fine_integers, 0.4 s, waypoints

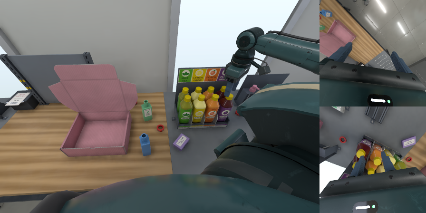R 276 -562 258, -7 -2 -100, -11 99 -1, 46. L 382 337 664, 0 0 -100, 0 100 0, 110. Base. Head -36 46. Camera 94 -48 624, 56 -41 -72, -59 -81 0
27650,-56214,25827,1690,-30635,177,4583,38154,33714,66423,-8,31414,2,11000,0,0,0,-6328,7998

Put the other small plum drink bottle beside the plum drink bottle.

26656,-52941,28531,-1995,-31611,62,4583,38164,33727,66400,-6,31404,-2,11000,1,19,6,-6326,7997
